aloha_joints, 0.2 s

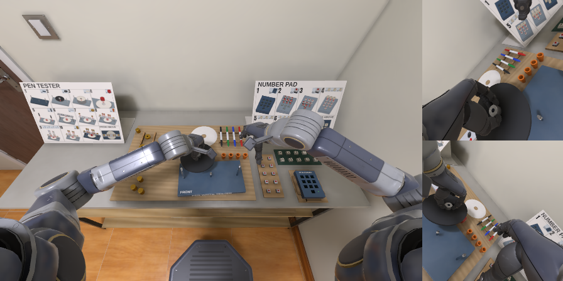R joints 56 68 -82 122 50 -79 40, 439 -138 212, 0 0 -100, 94 34 0, 96, tips 15 -12 123, 21 106 124, 4 106 125, -13 107 122, -28 104 102. L joints 38 54 -91 106 27 -74 50, 475 55 113, 0 0 -100, -96 29 0, 17, tips 15 -30 124, 23 -62 125, 6 -64 126, -10 -43 56, -22 -42 51. Torso joints 620. Base. Head 0 52. Camera 109 0 674, 62 0 -79, 0 -100 0
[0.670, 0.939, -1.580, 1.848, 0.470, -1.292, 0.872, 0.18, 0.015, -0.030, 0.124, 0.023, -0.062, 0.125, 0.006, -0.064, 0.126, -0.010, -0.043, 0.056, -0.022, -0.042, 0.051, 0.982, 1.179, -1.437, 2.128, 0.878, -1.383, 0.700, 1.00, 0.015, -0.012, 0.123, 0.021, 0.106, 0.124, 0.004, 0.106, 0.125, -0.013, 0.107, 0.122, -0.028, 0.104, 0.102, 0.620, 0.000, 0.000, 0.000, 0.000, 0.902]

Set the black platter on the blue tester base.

[0.582, 0.895, -1.609, 1.915, 0.375, -1.395, 0.999, 0.02, 0.017, -0.051, 0.117, 0.022, -0.053, 0.122, 0.006, -0.052, 0.121, -0.010, -0.044, 0.055, -0.021, -0.042, 0.052, 0.983, 1.179, -1.437, 2.128, 0.879, -1.384, 0.700, 1.00, 0.015, -0.012, 0.123, 0.021, 0.106, 0.124, 0.004, 0.106, 0.125, -0.013, 0.107, 0.122, -0.028, 0.104, 0.102, 0.619, 0.000, 0.000, 0.000, 0.001, 0.903]
